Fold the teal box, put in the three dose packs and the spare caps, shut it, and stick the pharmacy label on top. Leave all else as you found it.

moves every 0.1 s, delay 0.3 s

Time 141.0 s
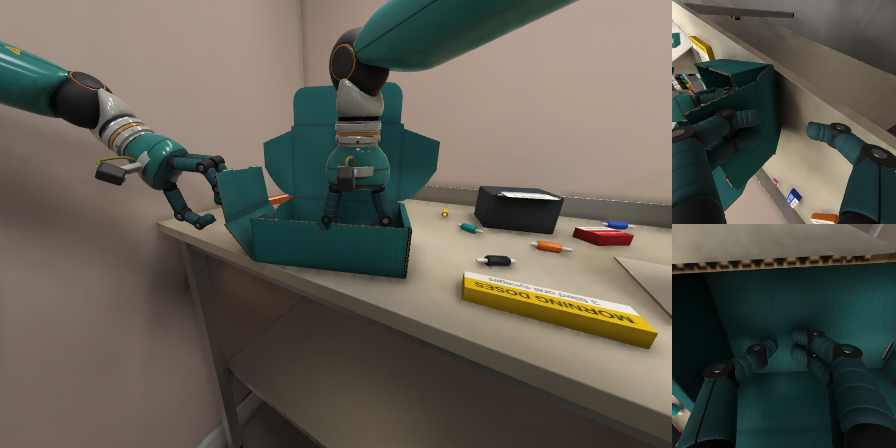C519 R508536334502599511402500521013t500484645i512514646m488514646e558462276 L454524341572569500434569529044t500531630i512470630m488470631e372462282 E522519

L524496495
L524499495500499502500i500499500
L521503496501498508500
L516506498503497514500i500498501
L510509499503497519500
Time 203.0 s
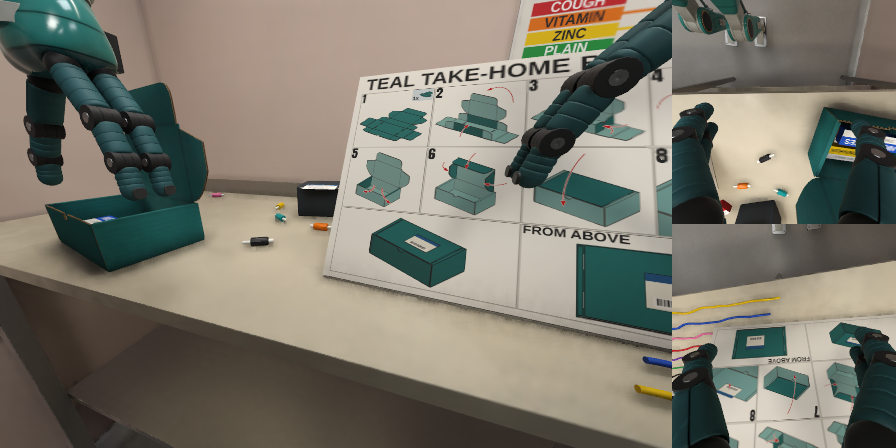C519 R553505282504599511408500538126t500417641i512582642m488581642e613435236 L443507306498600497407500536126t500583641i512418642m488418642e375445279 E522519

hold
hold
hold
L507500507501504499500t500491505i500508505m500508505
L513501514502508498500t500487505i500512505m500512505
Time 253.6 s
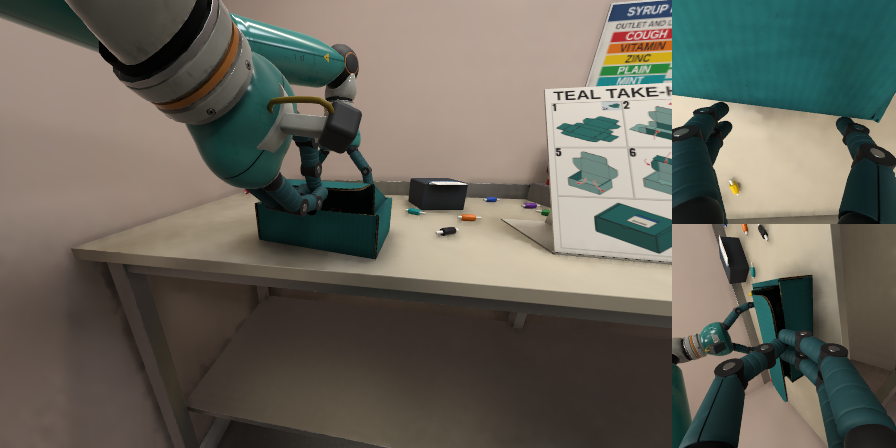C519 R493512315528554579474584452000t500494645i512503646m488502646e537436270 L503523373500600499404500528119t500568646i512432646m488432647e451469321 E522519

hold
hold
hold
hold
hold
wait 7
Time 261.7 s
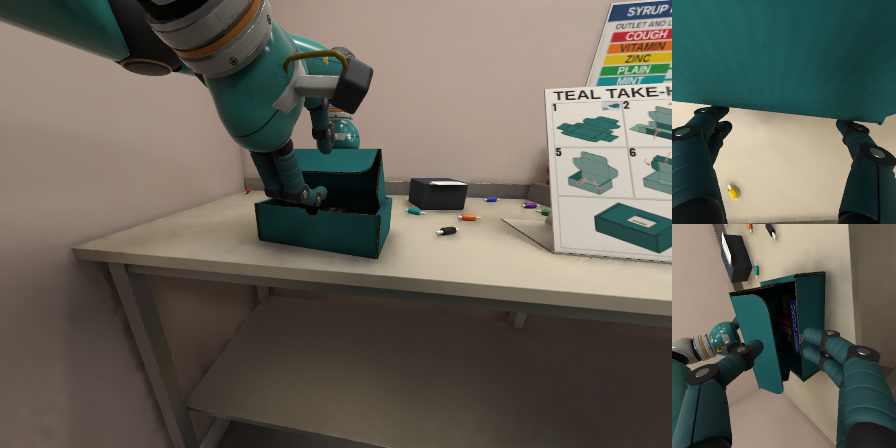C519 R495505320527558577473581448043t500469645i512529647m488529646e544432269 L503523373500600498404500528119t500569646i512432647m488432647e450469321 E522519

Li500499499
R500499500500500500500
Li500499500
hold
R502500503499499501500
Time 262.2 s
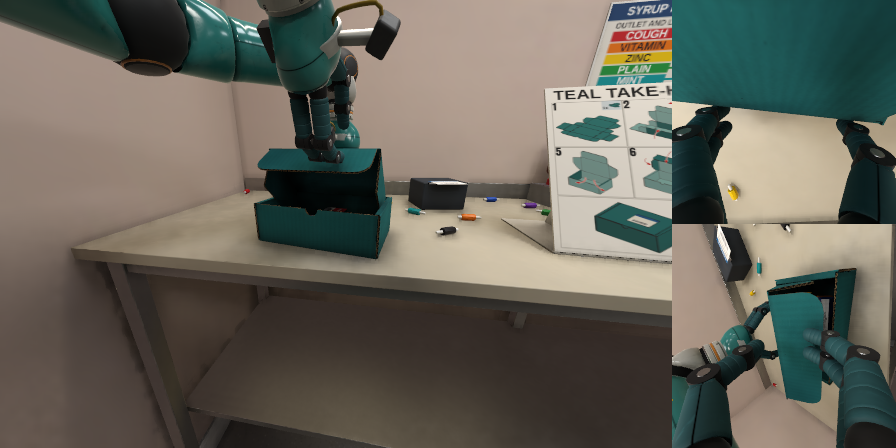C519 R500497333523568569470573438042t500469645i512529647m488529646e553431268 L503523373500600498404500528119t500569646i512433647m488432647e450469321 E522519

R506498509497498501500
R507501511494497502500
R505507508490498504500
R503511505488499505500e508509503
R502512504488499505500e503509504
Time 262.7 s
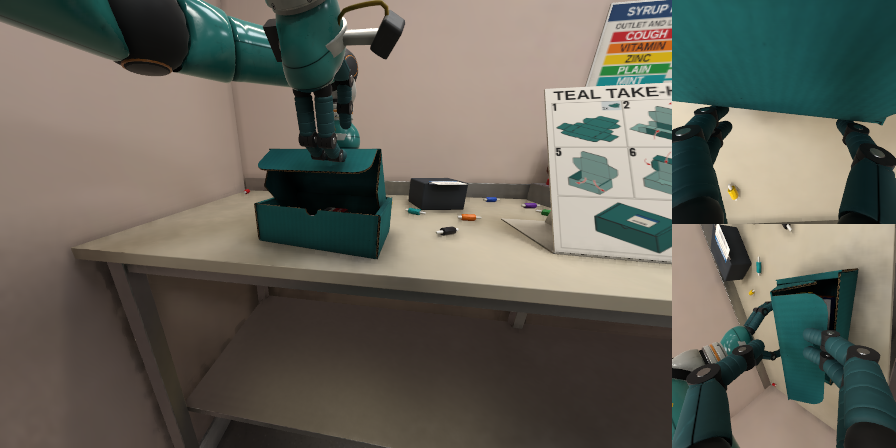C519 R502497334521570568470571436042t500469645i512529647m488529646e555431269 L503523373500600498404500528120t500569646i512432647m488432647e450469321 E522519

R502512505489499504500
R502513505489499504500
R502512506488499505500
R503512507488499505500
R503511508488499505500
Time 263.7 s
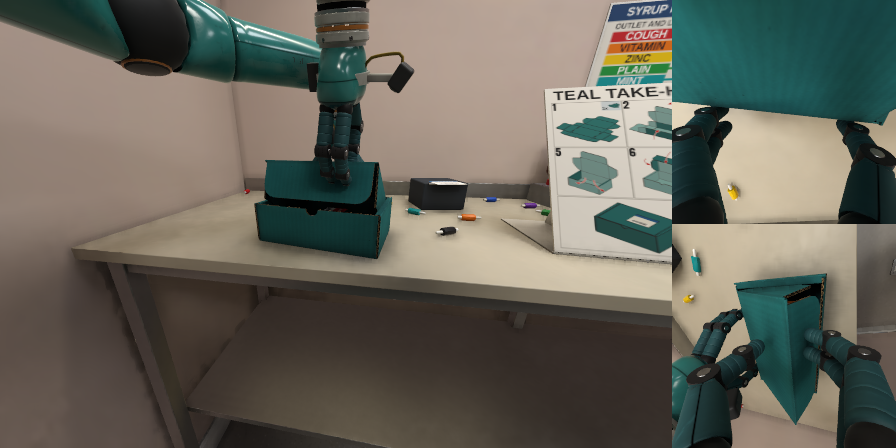C519 R504509340505595531464531412043t500469645i512530647m488530646e559445273 L503523373500600498404500528119t500569646i512432647m488432647e450469321 E522519

R498510496512501496500i500497500e500492498
R499510496512501496500m500497501
R499507497508501497500
R500503499504500498500
Rm500498500
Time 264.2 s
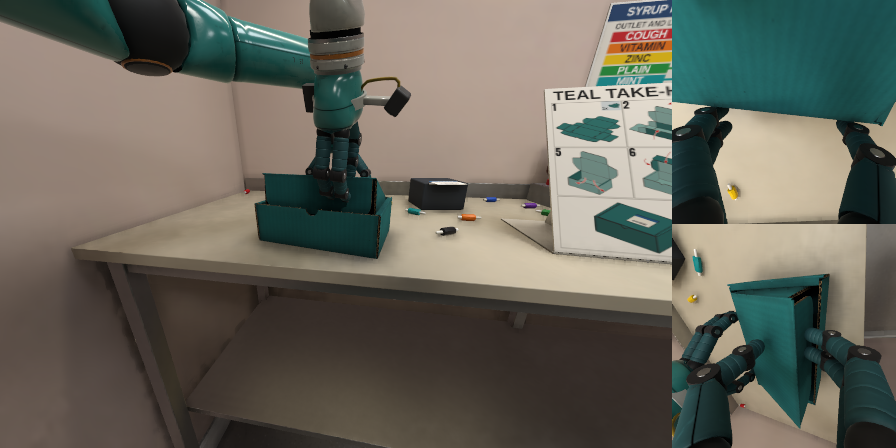C519 R504513338508591541465541416043t500469645i512530647m488530646e559444273 L503523373500600498404500527119t500569646i512432647m488432647e450469321 E522519

hold
hold
R500501501497500502500m500498499
R500502501491500504500
R500502500487499505500
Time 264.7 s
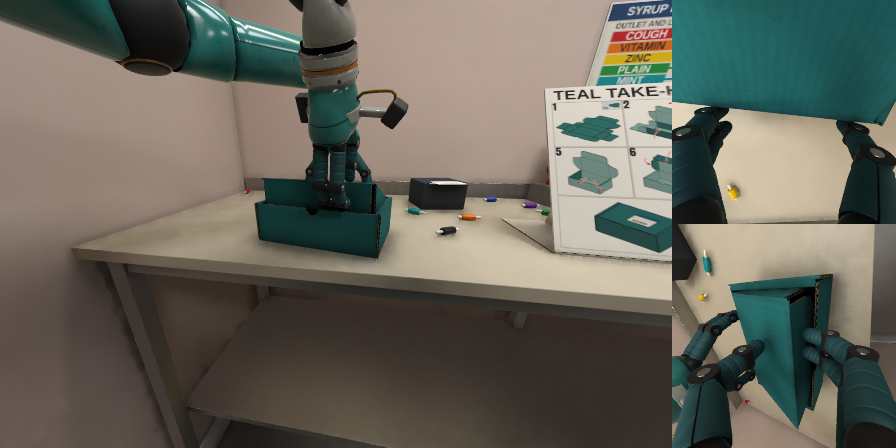C519 R503516337512586549467550420042t500469645i512529647m488529647e559443273 L503523373500600498404500528119t500569646i512432647m488432647e450469321 E522519

R499502500486499505500
R499502500486499505500
R499503498486499505500m500499500
R499505497485499505500i500501500m500501500
R499505497485499506500t500501501
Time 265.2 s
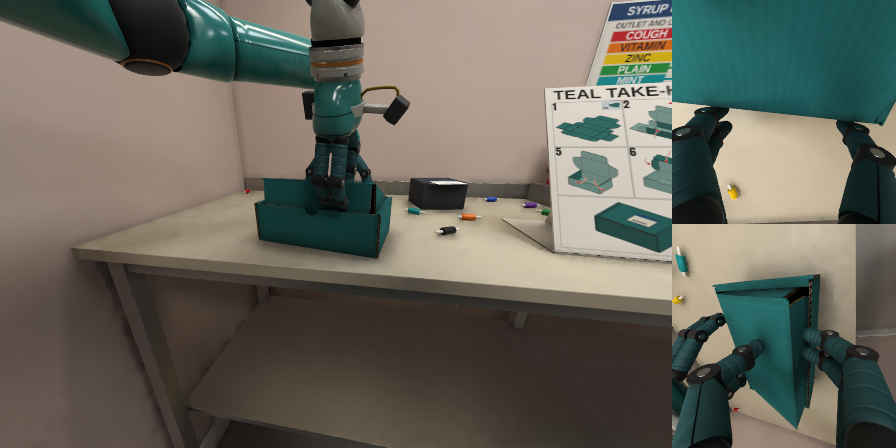C519 R503516337506594534465534413041t500469645i512528647m488528646e559447274 L503523373500600498404500528119t500569646i512432647m488432647e450469321 E522519

R499505498486499506500
R500506498486499505500t500503500
R499507498489499504500
hold
Rt500503500
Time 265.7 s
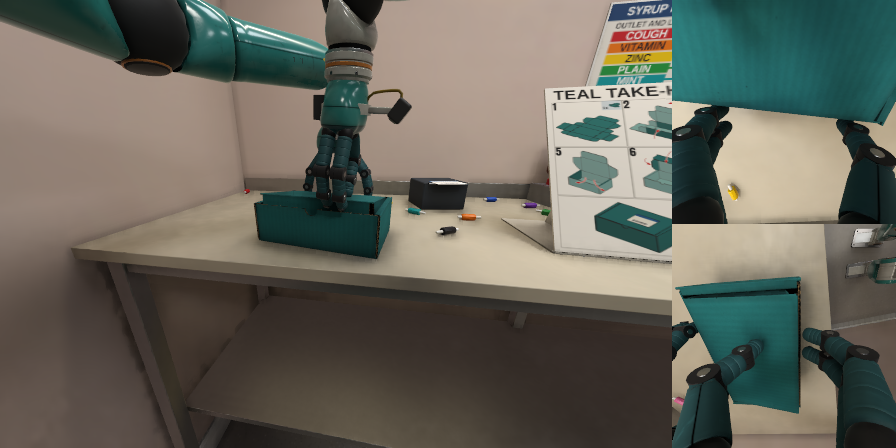C519 R502518335495600508464505407043t500468646i512529647m488528646e556455276 L503523373500600498404500528119t500569646i512432647m488432647e450469321 E522519

R500501499
Rt500503500i500499500
R500492500t500506500i500495500m500495500e498492499 L500492501501500500500
R500478500 L501480503503500499500
R506470502500506502500t500505500i500495500 L500468503505500498500
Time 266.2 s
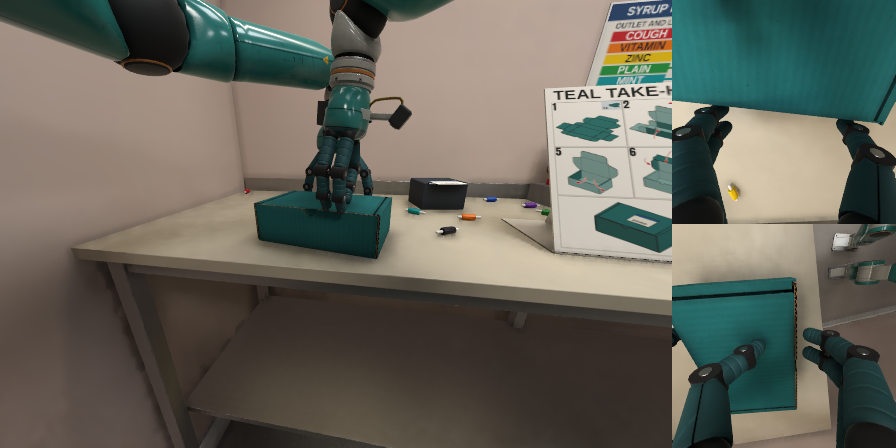C519 R502519335492600498465495406041t500470646i512529647m488528646e552458276 L503523373500600498404500528119t500569646i512432647m488432647e450469321 E522519

R514475505500515505500t500501500i500499500m500499500 L498462499505499498500
R522483509500522508500t500507498i500495499m500496499 L488465501504497499500
R527492511500526510500t500501500i500498500m500497500 L476475507502493500500
R529497513500528511500t500506498i500496499m500496499e537499494 L466484511501490500500
R528497512501529510500t500498501i500500501m500499501 L462490513500489500500
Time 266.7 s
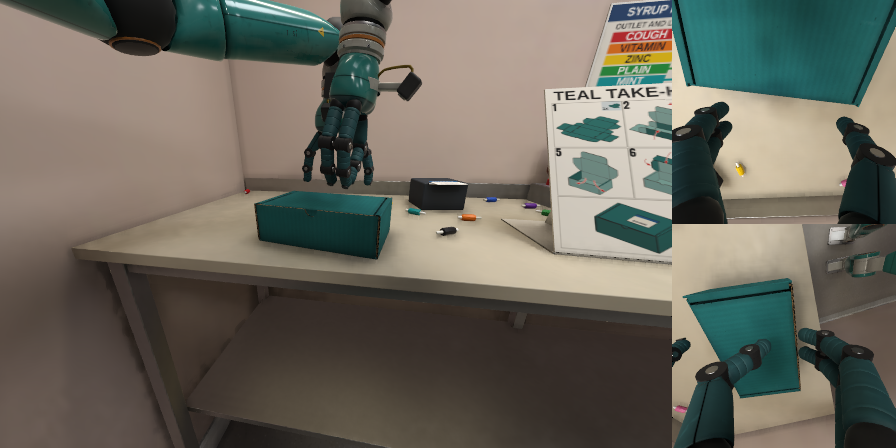C519 R505510336488599499456494411030t500477646i512524647m488524646e555452275 L502511374502600504404501527119t500569646i512432647m488432647e447463321 E522519

R527496511501529510500 L460493513500489500500
R528497511500529511500i500501500 L460493514500488500500
R528498512500529511500 L461494514500488500500
R527497513501528510500t500499500 L461494513500489500500
R528498513501528510500e524498489 L460494513500489500500
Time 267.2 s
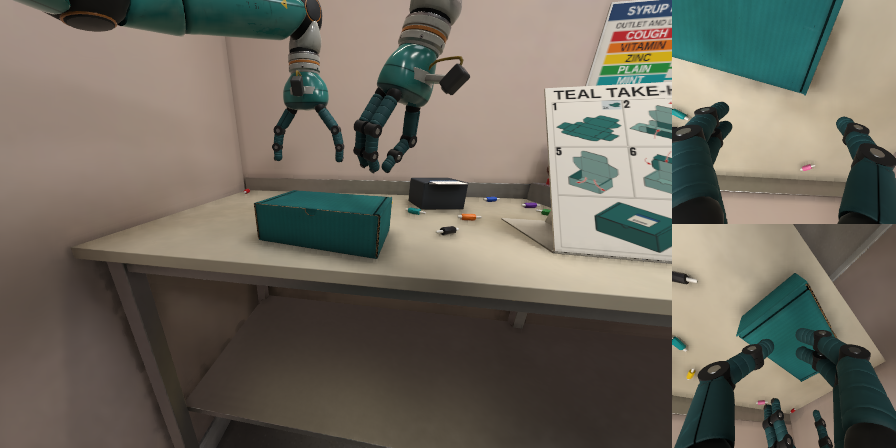C519 R519506342473596511419483444024t500479645i512521647m488521647e574452272 L485502379501600507401500510119t500569646i512432647m488432647e435459321 E522519

R527498513501529510500 L461494514500488500500
R528499515500529510500 L471495510500491500500
R528501516500529511500 L487498504
R528501518501529511500
R527502519501528510500e508499494 L501500500500500501500
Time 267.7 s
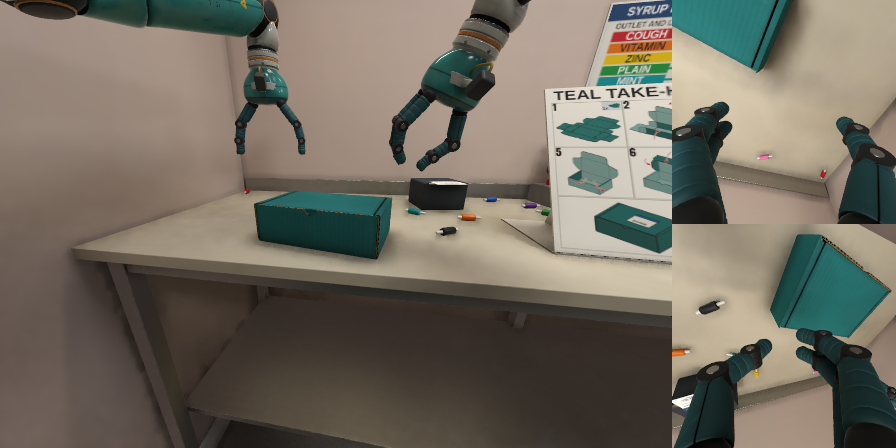C519 R534505350466589529406466494026t500478646i512521646m488521647e588452266 L463499387500600507401501488119t500569646i512432647m488432647e428457319 E522519

R527503520501529510500
R527502521501529510500
R527504521501529510500
R527503521501529510500
R527502521501529510500
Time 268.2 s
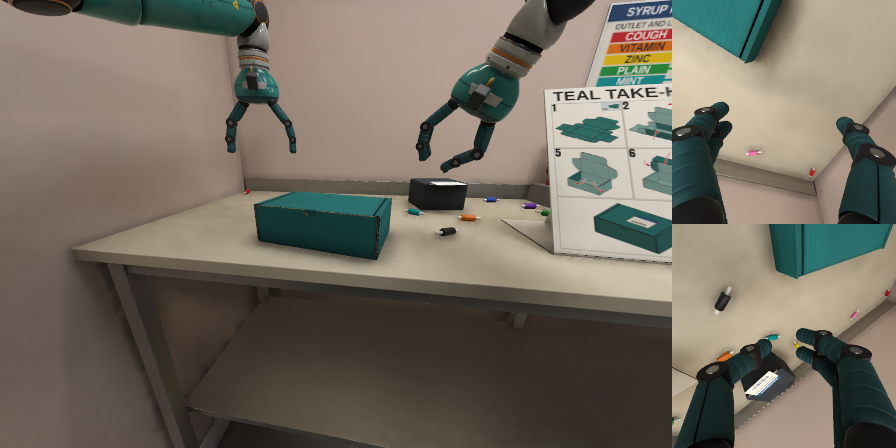C519 R548506360471583548424449541026t500478646i512521646m488521647e594453262 L460498388500600507401501485119t500569646i512432647m488432647e427456319 E522519

R526503521501528510500e490499506
R525503522501528510500
R526502522501529510500
R519501516501522508500
R508501507
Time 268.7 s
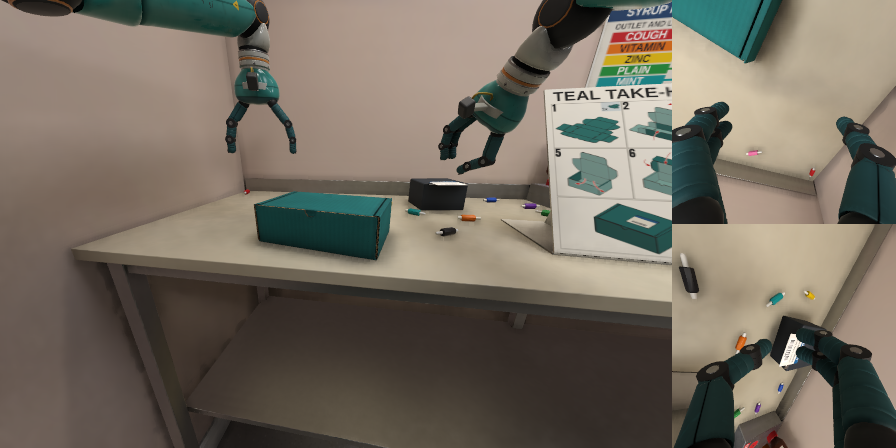C519 R563508372486578561467438571026t500478646i512521646m488521647e591454264 L460498388499600507401500485119t500569646i512432647m488432647e427457319 E522519

R502500501
hold
R500500500
R498506503506501499500
R496516506516502500500
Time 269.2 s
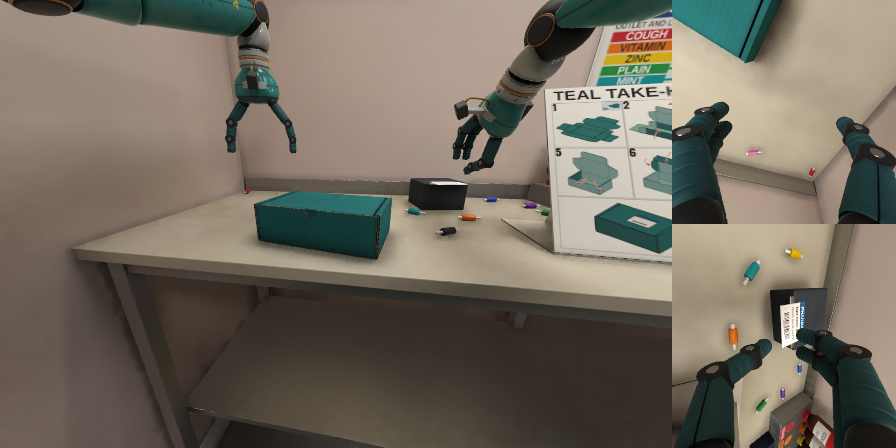C519 R572509379497577564497436577026t500478646i512521646m488521647e586456268 L460498388499600507401500485119t500569646i512432647m488432647e427456319 E522519

R494521505519501501500
R494520502516499501500
R493517502513499501500e506512498
R494516502512500501500e509526497
R494515507514500500500e509543497
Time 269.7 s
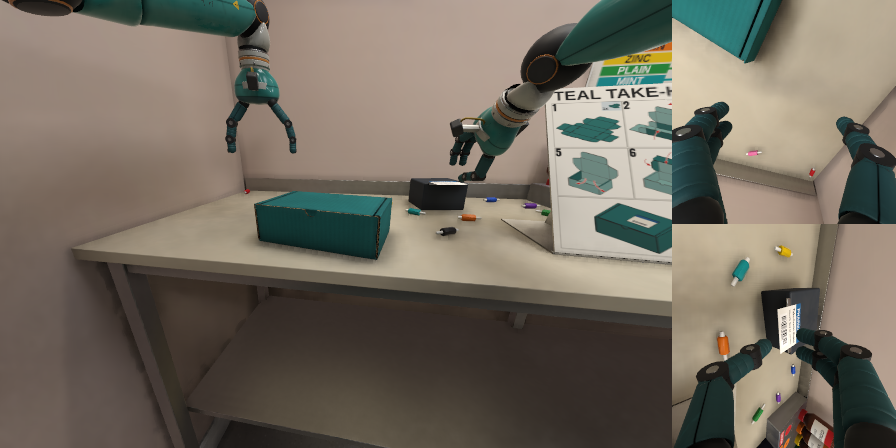C519 R571513381499566575498425566026t500478646i512521646m488521647e590457266 L460498388499600507401500485119t500569646i512432647m488432647e427457319 E522519

R496517513515500500500e502555498
R498513517511501500500
R500505519
R500500515502500500500
R500499507
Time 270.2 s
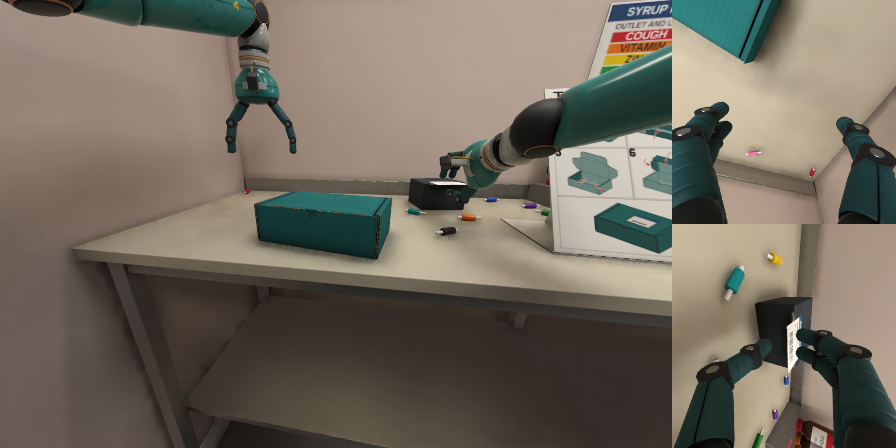C519 R567521384497545589498410544026t500478646i512521646m488521647e593474265 L460498388499600507401500485119t500569646i512432647m488432647e427457319 E522519

hold
hold
Rt500501500m500498500
Rt500505500i500496500m500494500
hold
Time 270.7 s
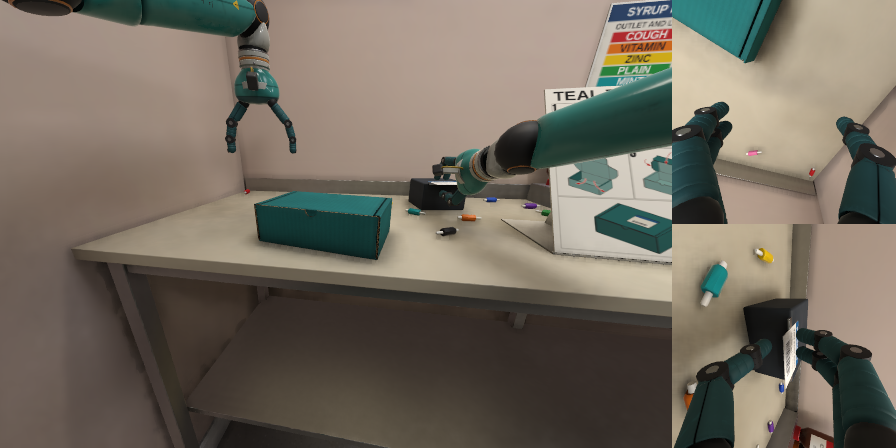C519 R567523391497538593499407538026t500478646i512521646m488521647e587479267 L460498388499600507401500485119t500569646i512432647m488432647e427457319 E522519

Rt500505500i500496500m500494500
Rt500505500i500496500m500494500
Rt500505500i500496500m500494500
Rt500505500i500496500m500494500
Rt500505500i500495500m500494500
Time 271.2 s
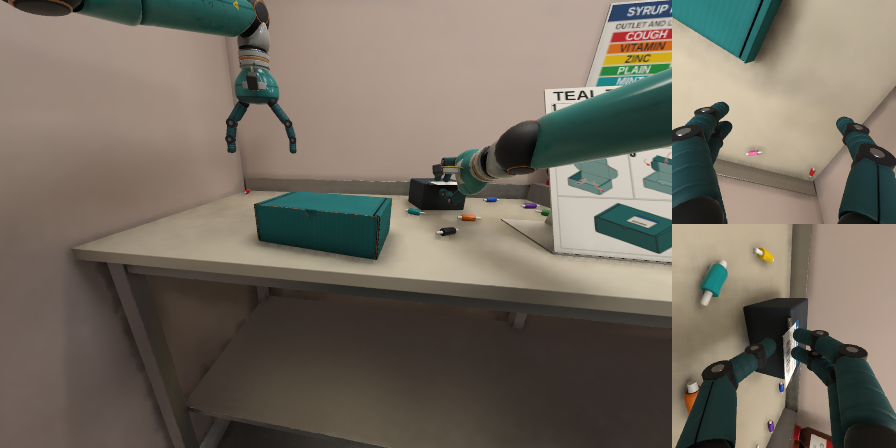C519 R567523391497538593499407538017t500482646i512518646m488515647e587479267 L460498388499600507401500485119t500569646i512432647m488432647e427457319 E522519

Rt500505500i500495500m500494499
Rt500505500i500495500m500498499
Rt500505500i500495500
Ri500498500
Rt500508496i500495498m500491497
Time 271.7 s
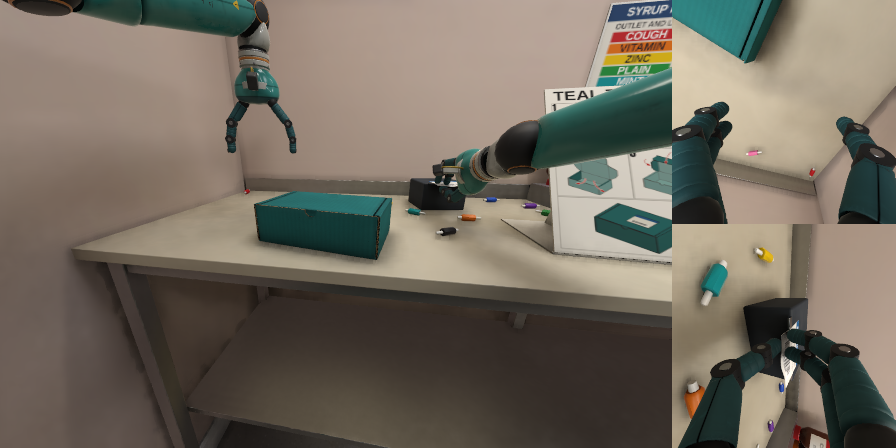C519 R567523390497538593499407538002t500490646i512511646m488508647e587479267 L460498388499600507401500485119t500569646i512432647m488432647e427457319 E522519

Rt500515491i500489494m500484493
Rt500519488i500484492m500480491
Ri500485493
Rt500517490m500481491
R500500500
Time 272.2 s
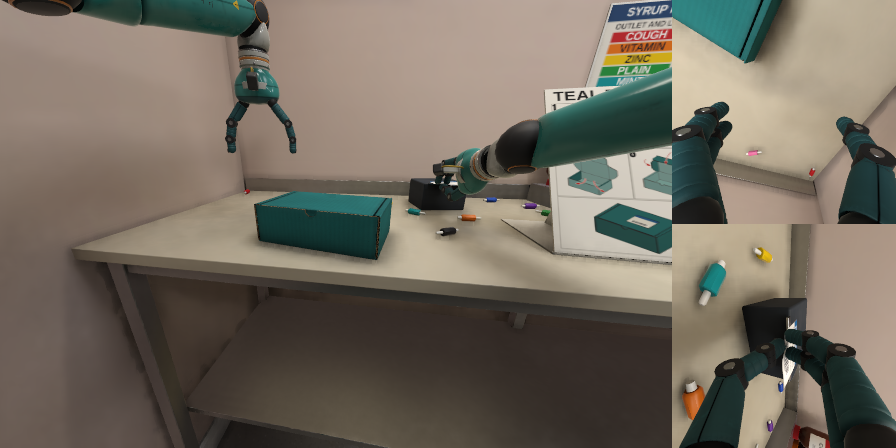C519 R567523391498537593499407537000t500494645i512508646m488508647e587479267 L460498388499600507401500485119t500569646i512432647m488432647e427457319 E522519

R500496501
R501493502
R502490502
R503489501
R503489501
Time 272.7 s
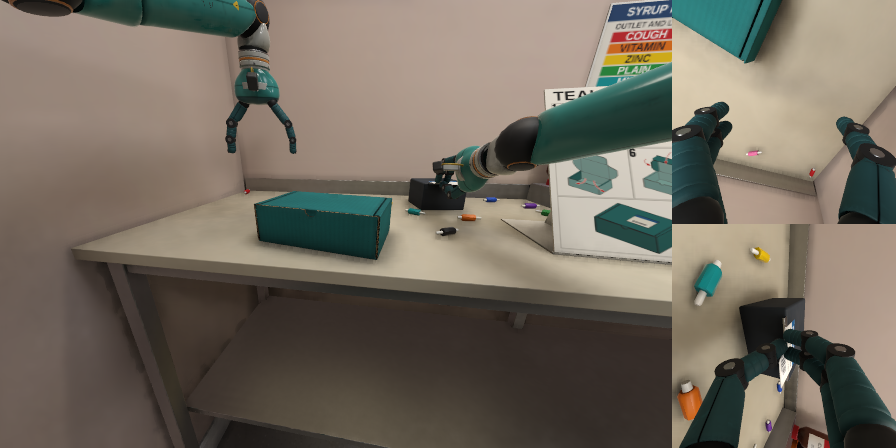C519 R567522391498538593499407538000t500495644i512507646m488506647e587478267 L460498388499600507401500485119t500569646i512432647m488432647e427457319 E522519

R504488500i500486493m500485492
R505487499
R504482499500500500500
R502485499497500500500
R502480500496500500500
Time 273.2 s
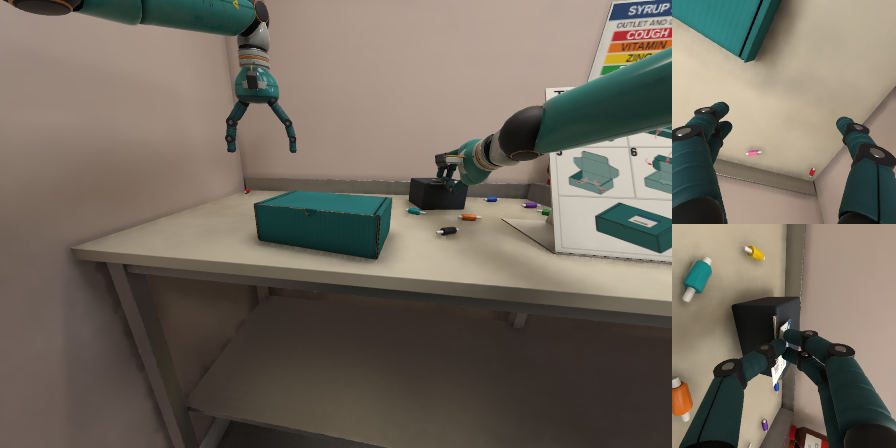C519 R568517392497538592499407538000t500494644i512508646m488504646e587475268 L460498388499600507401501485119t500569646i512432647m488432647e427456319 E522519

R502478499496500500500
R502483499497500500500
R501493499
hold
hold
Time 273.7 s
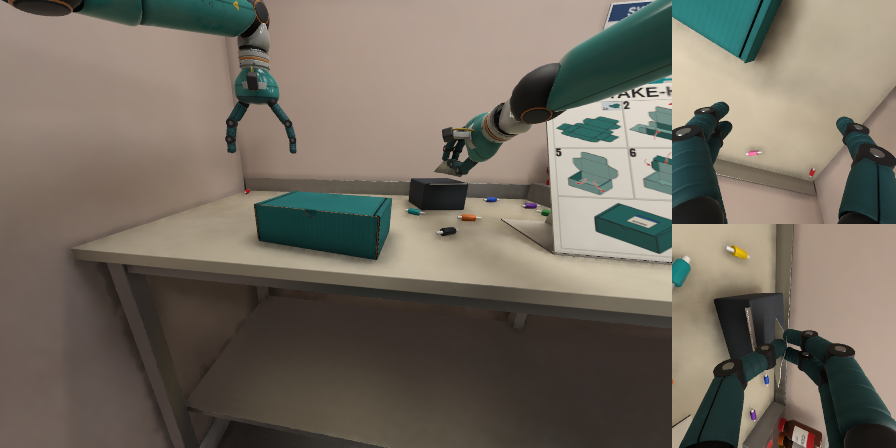C519 R570508391497543590499410543000t500494644i512507646m488505646e587463268 L460498388499600507401500485119t500569646i512432647m488432647e427457319 E522519

hold
R500499500 B505501503
B517505509
B531508516
B537510519
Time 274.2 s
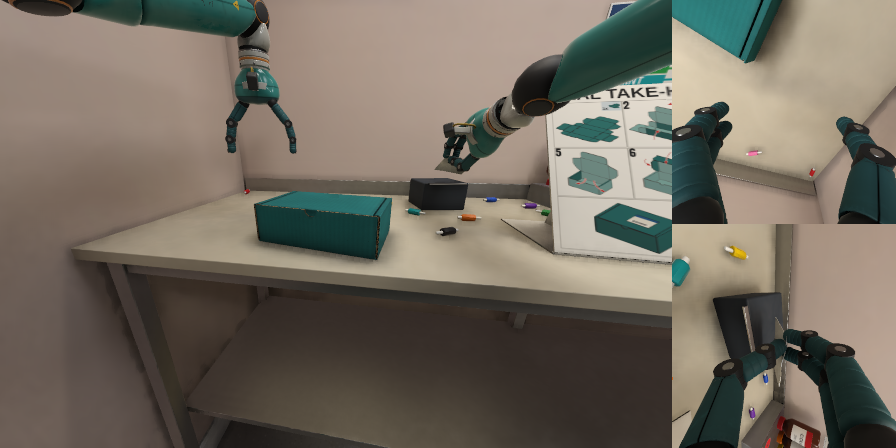C519 R570507391497544590499410544000t500494644i512507646m488505646e587460268 L460498388499600507401500485119t500569646i512432647m488432647e427457319 E522519

B532509516
B518505509
hold
hold
Rt500516492i500486493
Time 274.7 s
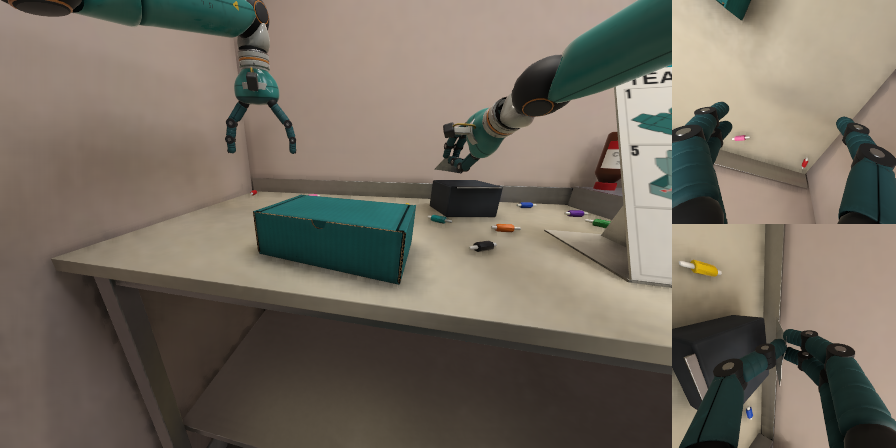C519 R570508391497544590499410544000t500494644i512507646m488505646e586460266 L460499388499600506401500485119t500569646i512432647m488432647e427456318 E522519

hold
hold
hold
hold
R484500487499503500500
